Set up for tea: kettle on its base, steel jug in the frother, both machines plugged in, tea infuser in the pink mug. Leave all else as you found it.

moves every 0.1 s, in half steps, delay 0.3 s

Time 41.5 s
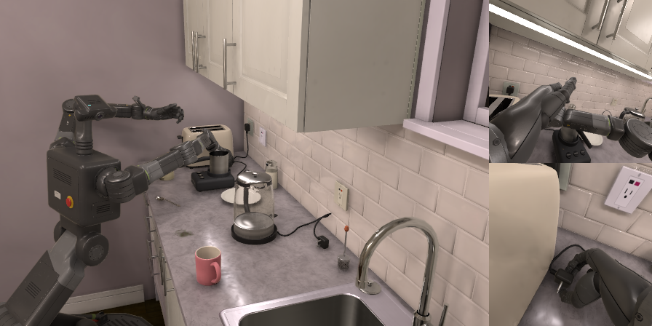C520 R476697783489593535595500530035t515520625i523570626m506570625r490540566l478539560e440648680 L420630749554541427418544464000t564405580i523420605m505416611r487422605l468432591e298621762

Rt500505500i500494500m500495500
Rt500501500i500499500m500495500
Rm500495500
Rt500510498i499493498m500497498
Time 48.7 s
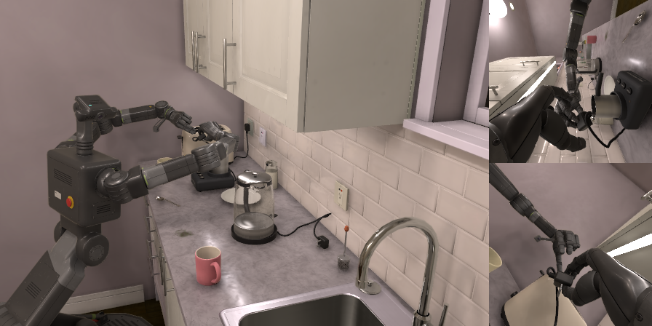C520 R454648754464549579446420525018t514528624i523560626m507561625r490543556l478542551e467637638 L441644757585551488494532594080t515500624i523406625m507406625r490460567l479461560e328636766

L498500499t500496500i500503500m500503500
L501504498500500494500t500494500i500505500m500505500
L505510497501500490500t500494500i500505500m500505500
L510516495502500486500t500494500i500505500m500505500
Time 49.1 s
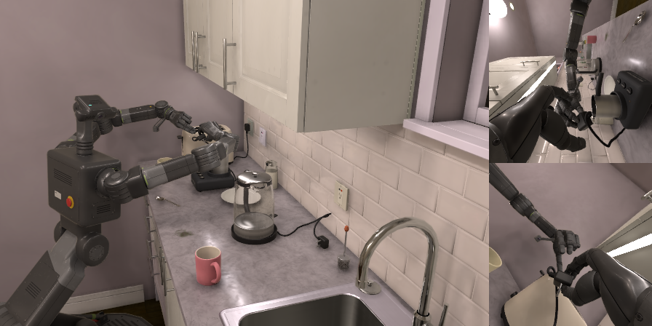C520 R454648754464549579446420525018t515528624i523561626m507561625r490543556l478542551e467637638 L441644757585551488494532594080t515500624i523406625m507406625r490460567l479461560e328636766

L512516495502498483500t500495500i500505500m500505500
L520518496500498487500t500495500i500505500m500505500
L524516494501500490500t500495500i500505500m500505500
L526512494t500495500i500505500m500505500
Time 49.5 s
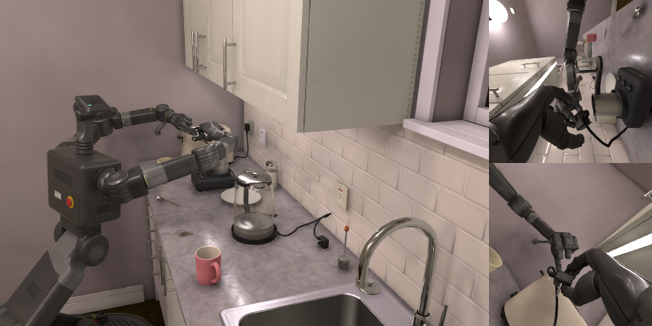C520 R454648754464549579446420525018t515528624i523561626m507561625r490543556l478542551e467637638 L443646756589545488497532595065t515493624i523413625m507413625r490460567l479461560e328639767

L520508496t500496500i500505500m500505500
L511502496t500496500i500505500m500505500
Lt500496500i500505500m500505500
R496496499 Lt500496500i500505500m500505500
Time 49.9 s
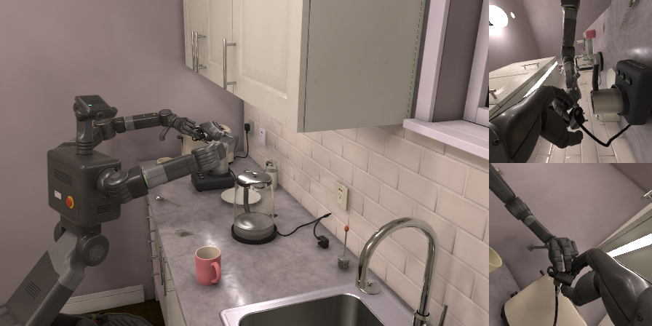C520 R454648754464549579446420525018t515528624i523561626m507561625r490543556l478542551e467637638 L448649756591539488498532595053t515487624i523419625m506419625r490460567l479461560e331643767

Lt500496500i500505500m500505500
L496498499t500496500i500505500m500505500
Lt500496500i500505500m500505500
Lt500496500i500505500m500505500
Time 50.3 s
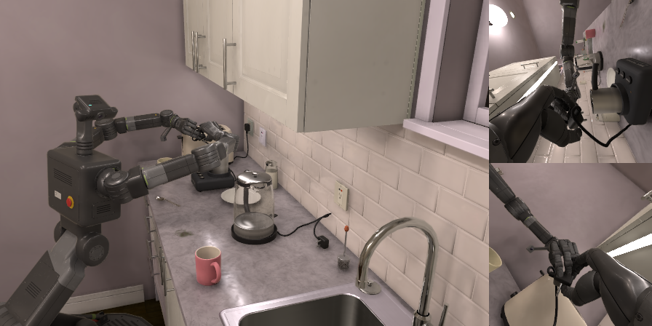C520 R454648754464549579446420525018t515528624i523561626m507561625r490543556l478542551e467637638 L449650755591539488498532595044t515483624i523425625m506424625r490460567l479461560e333644767

Lt500496500i501500500m500499500
Lt499500500i500501500m500501500
Lt501487497i499508498m500508497r500500498l500500498
Lt502474492i498515496m499515495r500500497
Lt504465487i498520494m499519493r500500497l501500497
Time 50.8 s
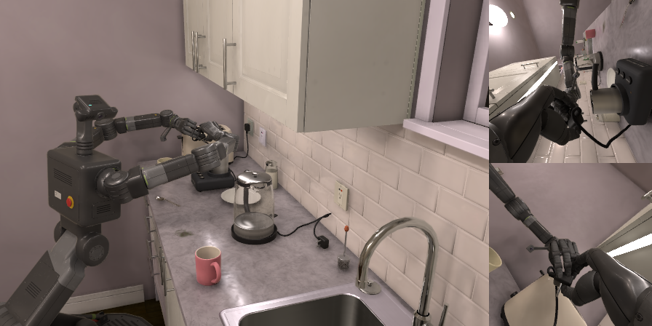C520 R454648754464549579446420525018t515528624i523561626m507561625r490543556l478542551e467637638 L449650755591539488498532595034t515479624i524430626m506429626r490460567l479461560e333644767

Li498519494r500500497
Li498520494m499519493r500500497l501499497
Lt503466487r500500497
Lr500500497l500500498
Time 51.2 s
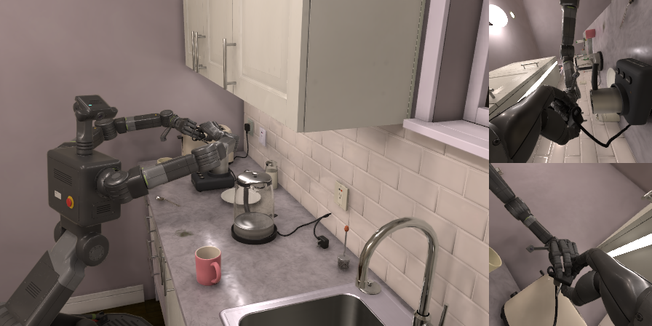C520 R454648754464549579446420525018t515528624i523561626m507561625r490543556l478542551e467637638 L449650755591539488498532595030t515476624i524431625m506430625r490460564l479461558e333644767

Lr500500497l500500498
Rt503519494i499489496m499492496
Rt501500500i500499500m500499500 Lr500499498l500499498
Rt500499500i500501500m500501500
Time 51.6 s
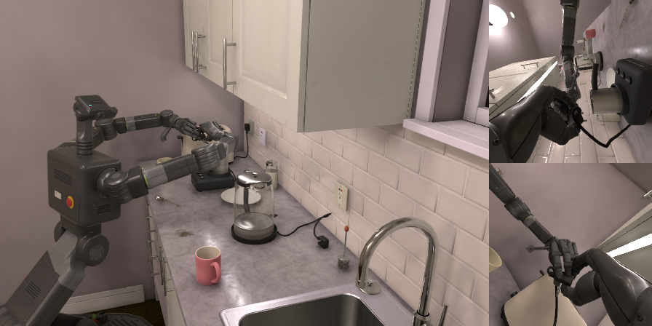C520 R454648754464549579446420525018t515528624i523561626m507561625r490543556l478542551e467637638 L449650755591539488498532595030t515476624i524431625m506431625r490460560l479460554e333644767

Rt500499500i499502500m500502500
Rt500499500i499502500m500502500 Lr499499499l500499499
Ri500503500m500503500
Rt500494499i500509499m500508500r500498503l500499503
Rt500491499i500513499m500513500r500499503 Lr500499499l500500499
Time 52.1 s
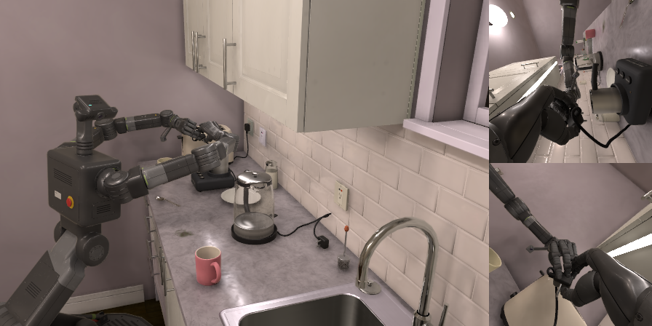C520 R454648754464549579446420525023t515525625i523563626m506563625r490543556l478542551e467637638 L449650755591539488498532595030t515476624i524431625m506431625r490459558l479459552e333644767

Rt500493500r500498506l501498506
Rt500497500i501505500l500499503
Rl500500503
Rt500501500r500500502l500500502
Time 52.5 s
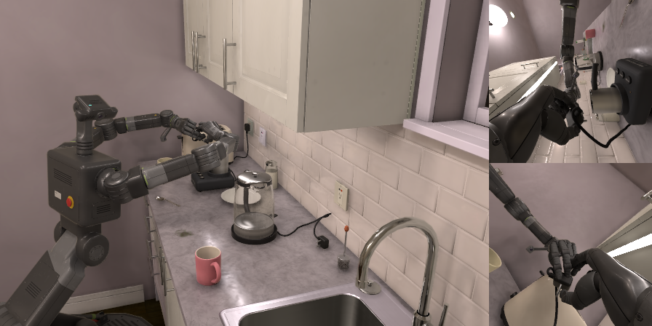C520 R454648754464549579446420525040t515518624i523574625m506573625r490542559l478541553e467637638 L449650755591539488498532595030t515476624i524431625m506431625r490458557l478458551e333644767

Rr500500502
Rr500500502
Rr500500502l501500501
hold
Ri500501500
R498496499l500499501 L498496499
R504492501
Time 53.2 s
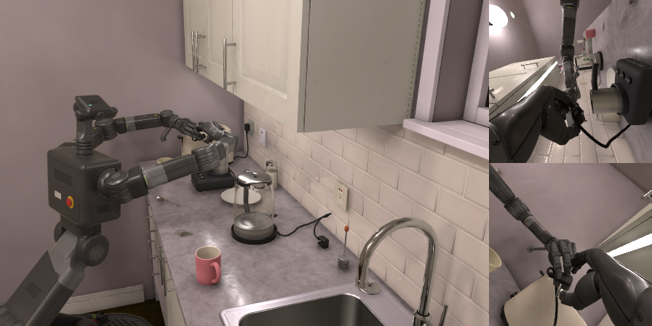C520 R454648754464549579446420525044t515517624i524576625m506577625r490541565l478540558e467637638 L449650755591539488498532595030t515476624i524431625m506431625r490458556l478458551e333644767

R511486502
R526474504500502500500 L496496499
R541458504500502503500 L497494500502498501500
R542442488499506507500 L505492504503496503500
R522428459497512516500 L516490509506494505500
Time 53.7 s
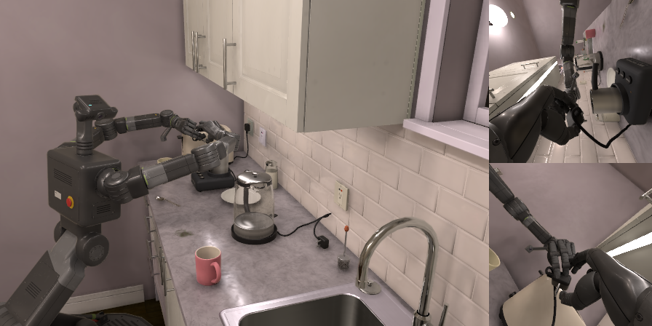C520 R455647754464549579446420525044t515517624i524577625m506577625r490541565l478539560e467636639 L449650755591539488498532595030t515476624i524431625m506431625r490458556l478458551e333644767

R508422433496518523500 L531486519512490508500
R501420422493518526500i500499500 L549478529518484513500
R501432432495516525500 L556474533521482515500
R499442446496512520500 L554478533519482514500
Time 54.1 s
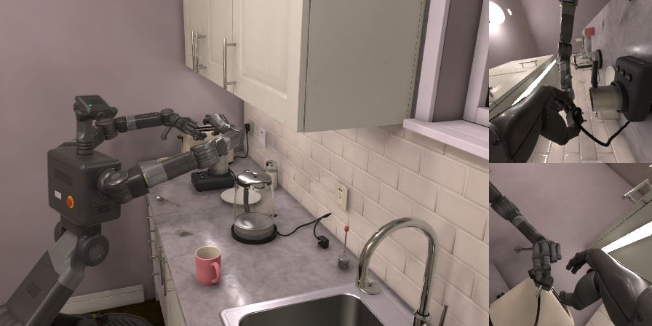C520 R463637752464548580451417528044t515517624i524577625m506577625r490541565l478539560e467633637 L451649757591541491496530595030t515476624i524431625m506431625r490458556l478458551e334642766

R499458462497510513500 L540482530516486512500
R497468473498506509500 L526486522512490508500
R495480485499504504500 L512488513507494504500
hold
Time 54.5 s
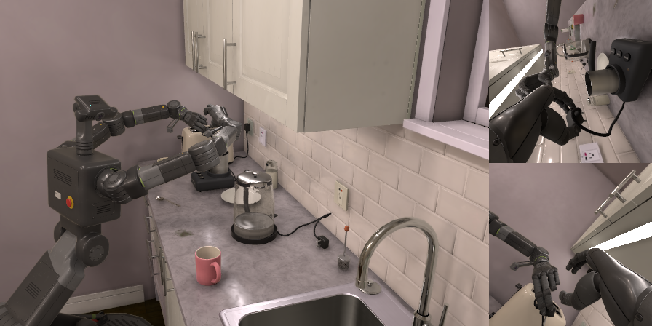C520 R464623738466545583469412535044t515517624i524576625m506577625r490541565l478539560e468628618 L462645763587550506483517597030t515476624i524431625m506431625r490458556l478458551e347635758

hold
R496498499500500500500
L496498499
hold
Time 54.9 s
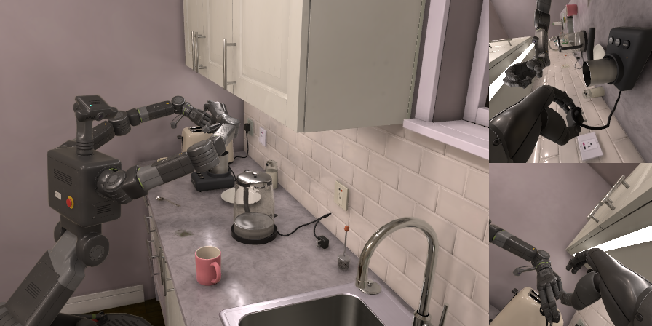C520 R464619735467544583474411537044t515517624i524576625m506577625r490541565l478539560e467626614 L466644767584552513478511597030t515476624i524431625m506431625r490458556l478458551e354633753

hold
hold
hold
L493498499
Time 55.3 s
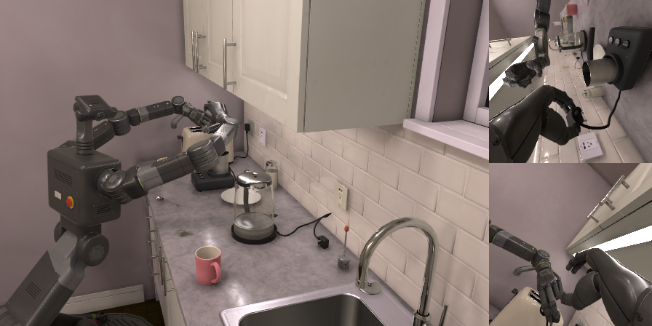C520 R464619735467544583474411537044t515517624i524576625m506577625r490541565l478539560e467627613 L466644767584552513478511597030t515476624i524431625m506431625r490458556l478458551e354633753

hold
hold
L494496500
hold
L496496499500498500500
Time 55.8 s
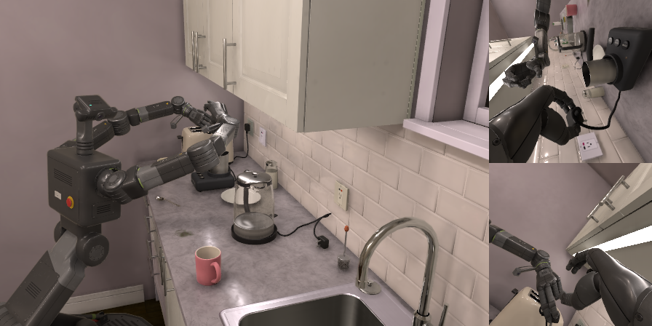C520 R464619735467544583474411537044t515517624i524576625m506577625r490541565l478539560e467627613 L466644767584552513478511597030t515476624i524431625m506431625r490458556l478458551e353633754

R497498495500504503500 L500494497496494499500
R499498489498508506500 L504492495491490495500
R503498481498514509500 L509488492485484493500
R505500475498518511500 L515486489479480490500
R506500468498522514500 L520484489475476489500
R509500465496524517500 L523484488474474488500t502465486m500517493r500499499
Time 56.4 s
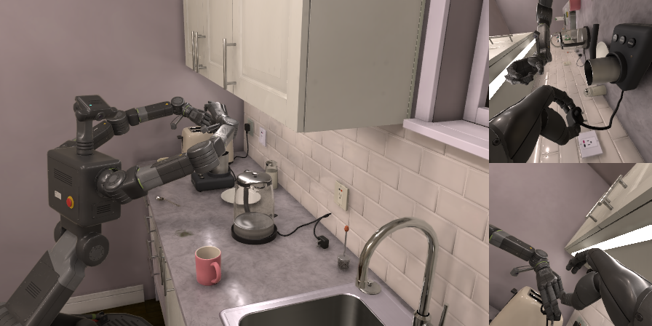C520 R464619734468544584477410538044t515517624i524576625m506577625r490541565l478539560e467627611 L466644766584552514475514596030t515476624i524431625m506431625r490458556l478458551e352633754

R507500464496524517500 L523484486474474488500
R507502464496524517500 L522482487474474488500
R507502464497526519500 L520484489472472486500
R509502465497526519500 L523482488472472486500
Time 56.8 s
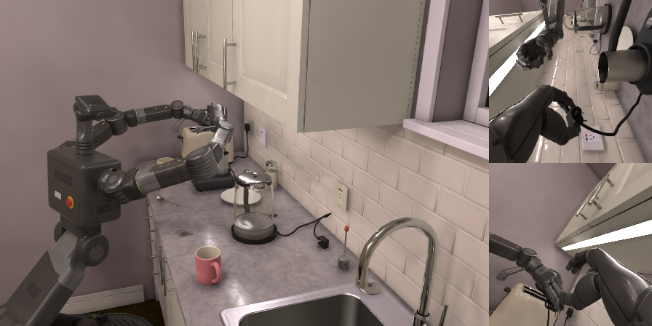C520 R466620728476543587492410542044t515517624i524576625m506577625r490541565l478539560e467630602 L471641765585549520462531587030t515476624i524431625m506431625r490458556l478458551e349634757

R509502465496526517500 L525484487474474488500
R509502465496524517500 L526482485474474488500
R509502465496524517500 L523484486474474488500
R509502465496526517500 L522482487474472488500
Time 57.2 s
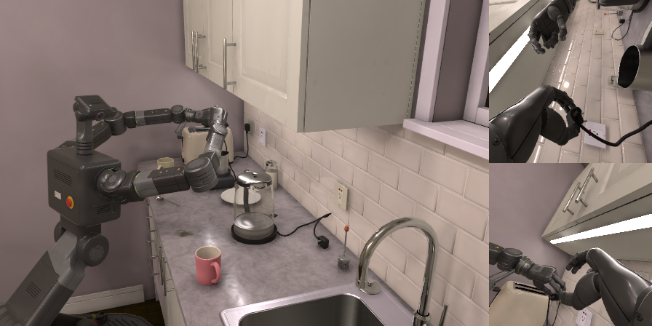C520 R469621720487542590513411544044t515517624i524576625m506577625r490541565l478539560e467636592 L477638762585546527450552569030t514476624i524432625m507431625r490457556l478458551e348634757

R509500465497526516500 L523482488474472488500
R507500464497526516500 L523482488474474488500
R509500465496526517500 L523482488474474488500
R509500465496526517500 L523482488474474488500t506463486i497520494m498520492
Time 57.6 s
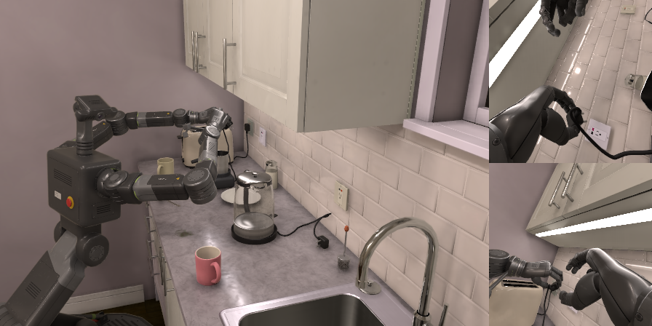C520 R472622713498544590532415543044t515517624i524576625m506577625r490541565l478539560e467644586 L482635760582545534443567548030t513476624i524432625m507431625r490457556l478458551e350634756

R508500470497522516500 L525482487474474488500
R505500473498520514500 L523484488475474489500
R503500479498516511500 L518486489479478490500t505462485i497521493m499521492
R503498481498514509500 L512486492482482493500
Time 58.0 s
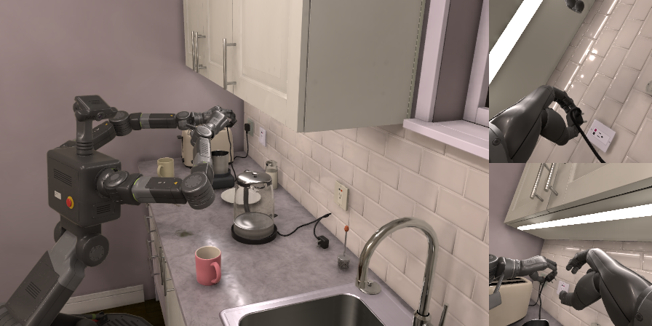C520 R475622706508547588549421537044t515517624i524576625m506577625r490541565l478539560e465647582 L488632758579546540443579524030t513476624i524432625m507431625r490457556l478458551e356633751

R500498487498510506500 L508490494487486494500
R499498492499506504500 L505490497491490495500
R498498496499504502500
L498496499
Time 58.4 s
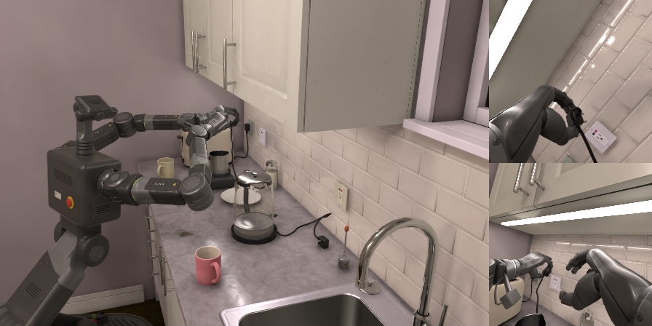C520 R477623702514548586558426532044t515517624i524576625m506577625r490541565l478539560e464647580 L492630756576547544445584504030t514477624i523433626m507432626r490457556l478458551e362633746

R496498502500500500500
hold
hold
L494496500
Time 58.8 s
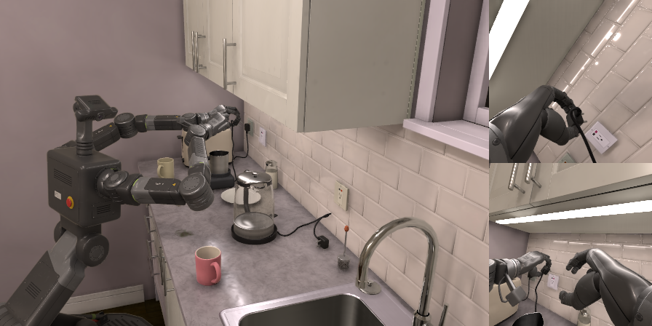C520 R477623701515549586560427531044t515517624i524576625m506577625r490541565l478539560e464647580 L493630756575547546447585500030t514477624i523433626m507432626r490457556l478458551e364634744

L493496502 B500500499
L493496505 B500500498
L492496506500498500500 B500501497
L491498508 B500501496
L489496509 B500501494
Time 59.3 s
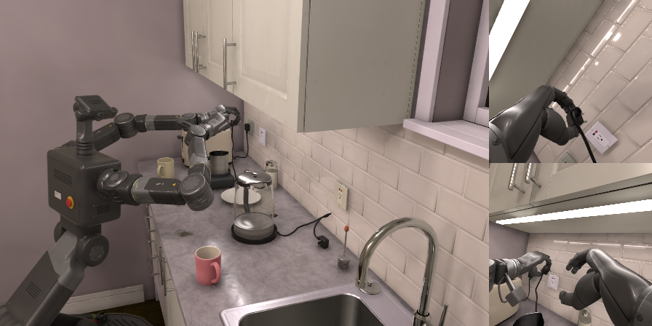C520 R477623701515549586560427531044t515517624i524576625m506577625r490541565l478539560e464647580 L492630756575547546447585500030t514477624i523433626m507432626r490457556l478458551e364634744

L488496511498498499500 B500501493
L487496512498496499500 B500501492
L484498515500494500500 B500501492
L482498518 B500502491
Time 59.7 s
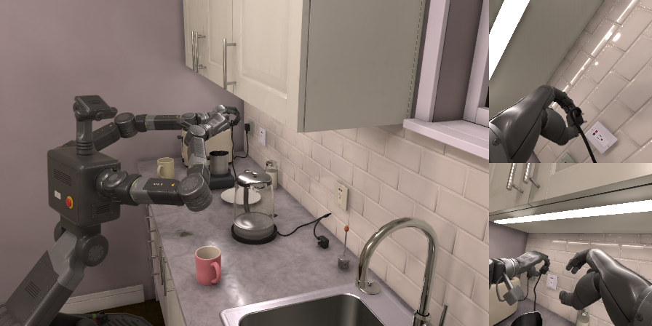C520 R478623699516549586561427530044t515517624i524576625m506577625r490541565l478539560e463647578 L492630756575548545447584501030t514477624i523433626m507432626r490457556l478458551e364634745

L480496520501496498500 B500502490
L479496521501496498500 B500502488
L479496524500494500500 B500502487
L480498523500494500500 B500502486
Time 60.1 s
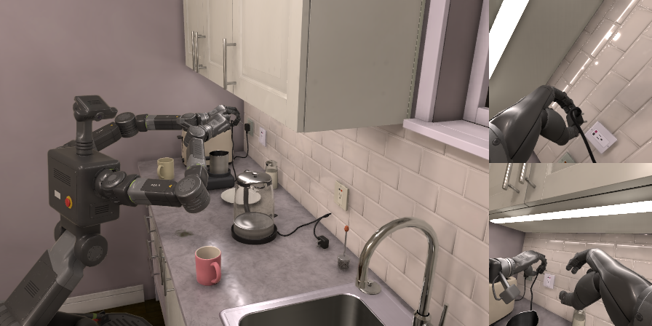C520 R479623696518549585562427529044t515517624i524576625m506577625r490541565l478539560e461647576 L492630756575548546446584500030t514477624i523433626m507432626r490457556l478458551e365634747

L477496527498494499500 B501502486
L475498529498494499500 B501503485
L474496530500492500500 B500503484
L471498533500492500500 B500503482
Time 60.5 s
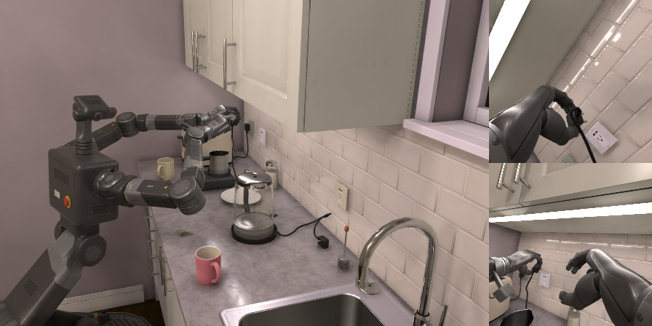C520 R480623692522549584563427527044t515517624i524576625m506577625r490541565l478539560e458647572 L492630756575547546447585501030t514477624i523433626m507432626r490457556l478458551e365634749

L470494532500492500500e480490514 B500503482
L471496533500492500500 B500503481
L471496536500492500500 B500503481
L469498539500492500500 B500503480
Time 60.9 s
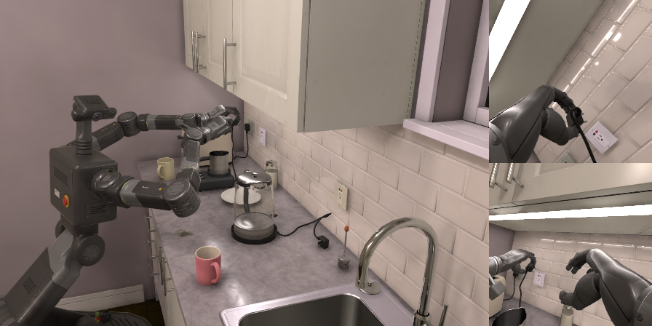C520 R481623686526549583564427524044t515517624i524576625m506577625r490541565l478539560e454647568 L492630756576547546447585500030t514477624i523433626m507432626r490457556l478458551e366634753

L468498541500490500500 B500504479
L465498541500490500500 B500504478
L465496541500490500500e474496518 B501504478
L466496542500490500500e476490516 B501503477
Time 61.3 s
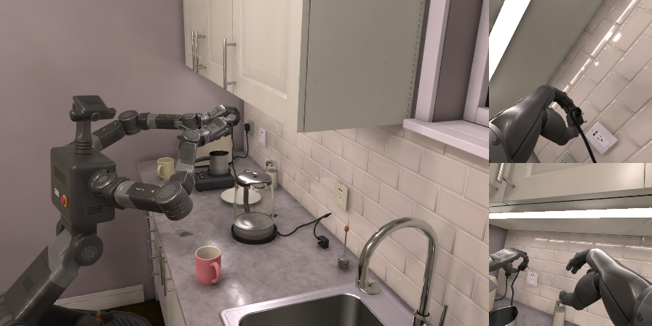C520 R482623679530549582565427520044t515517624i524576625m506577625r490541565l478539560e448647562 L492630756575547546447585500030t514477624i523433626m507432626r490457556l478458551e366633756

L466496542500490500500 B500504477
L465498544498490499500 B500504476
L461496545498490499500 B500504476
L461496548500490500500 B501504475
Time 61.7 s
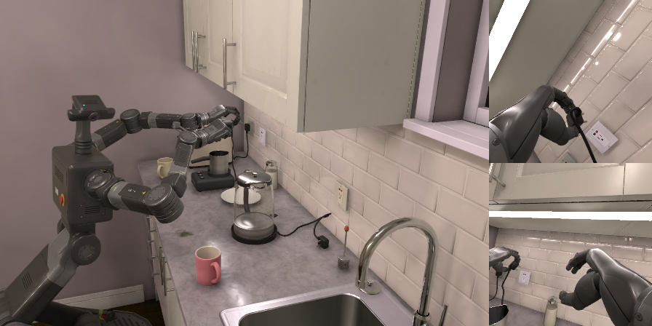C520 R483623671536549580566427516044t515517624i524576625m506577625r490541565l478539560e442647557 L493630756575547546447585500030t514477624i523433626m507432626r490457556l478458551e368632760

L462498547500490500500e470498522 B500504475
L462496547500488500500e473494519 B500504474
L461498548500488500500e472496521 B500504474
L461494545500490500500e470500522 B501505474
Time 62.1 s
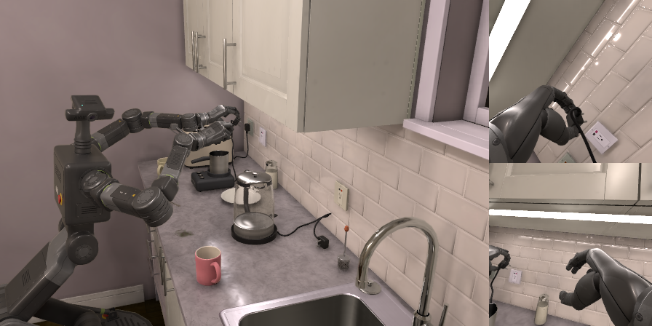C520 R483623662541549577567427511044t515517624i524576625m506577625r490541565l478539560e434647551 L492630756575547545447585500030t514477624i523433626m507432626r490457556l478458551e369633764

L460498550500490500500e469500524 B501505474
L460498553500488500500e469502524 B500504474
L460496553500488500500e466500524 B500504474
L460498547500488500500e470502522 B500504474
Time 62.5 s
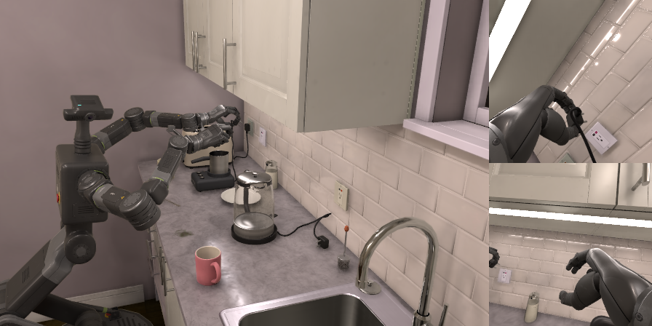C520 R483623653547549574568427506044t515517624i524576625m506577625r490541565l478539560e426647546 L492630755576547545447585501030t514477624i523433626m507432626r490457556l478458551e371632768

L460496547500488500500e468500522 B501505473
L460498550500488500500e466502524 B500505473
L461498551498488499500e468500522 B500504474
L461496551498490499500 B500504474
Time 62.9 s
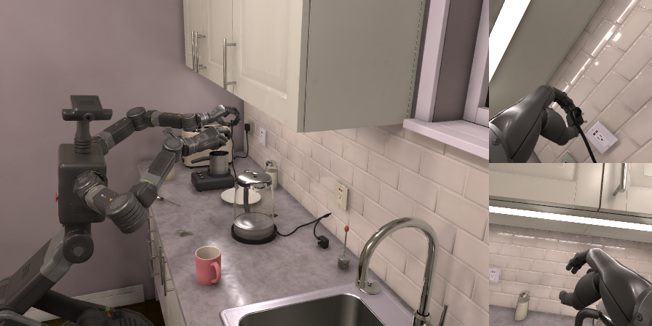C520 R482623644552549570568427501044t515517624i524576625m506577625r490541565l478539560e417647541 L492630756575547546447585500030t514477624i523433626m507432626r490457556l478458551e372632772

L460496547500490500500 B501504474
L462498547500490500500 B501505474
L463498550500488500500 B500504475
L464498548500488500500e469502521 B500504475
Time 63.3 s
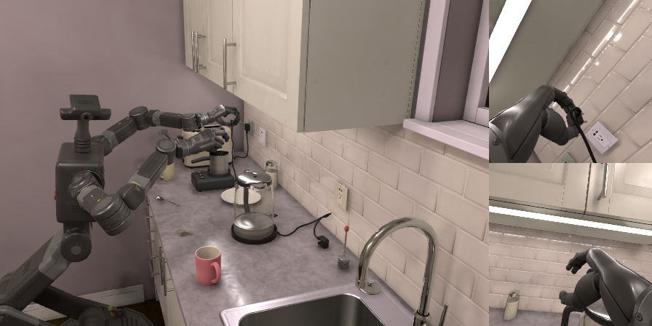C520 R480623634557549566568427495044t515517624i524576625m506577625r490541565l478539560e408647537 L492630756576547545447585500030t514477624i523433626m507432626r490457556l478458551e375633776

L462496547500488500500e467498519 B500504475
L463494542500490500500e467498519 B501504475
L465500547500490500500e469504521 B500504475
L465496547500490500500 B500504476
